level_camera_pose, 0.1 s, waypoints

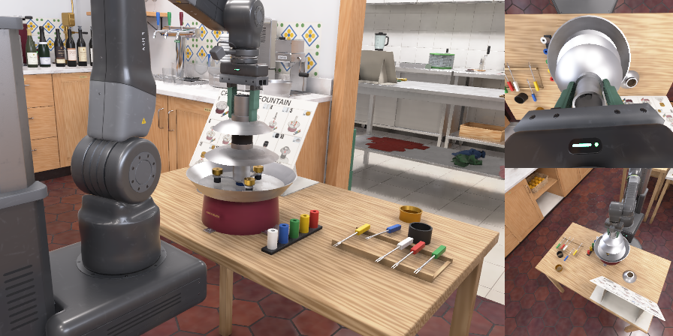R -17 188 1076, 0 100 -1, -80 0 60, 52. Base. Camera 1219, 1 29 96, 100 -3 0
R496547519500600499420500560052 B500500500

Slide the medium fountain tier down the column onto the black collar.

R496551519500600499421500561042
